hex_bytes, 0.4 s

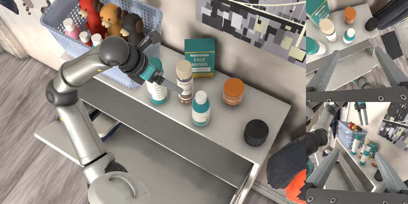R 76 922 87, -38 11 92, 90 -17 40, 80. L -60 918 514, 49 87 9, 61 -27 -75, 80. Camera 2555, -10 89 44, 99 11 0

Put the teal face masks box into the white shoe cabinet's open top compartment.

800800800800800800000AF74D198B7727EDAEE000
